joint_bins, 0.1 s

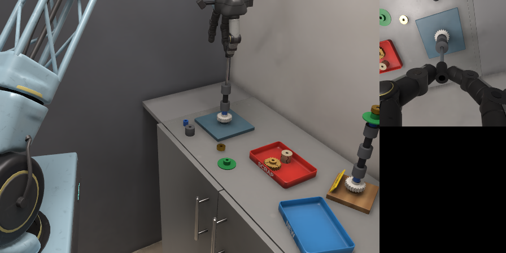R joints -60 44 -24 65 18 74 -53, 620 605 1086, 1 1 -100, 0 100 1, 12, tips 0 -20 176, 30 95 176, 0 15 178, -30 105 172. Torso joints 479. Camera 276 -498 1514, 17 83 -53, 98 -20 1

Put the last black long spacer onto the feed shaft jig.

128 129 129 131 128 123 128 0 128 128 128 128 128 128 128 128 128 128 128 128 128
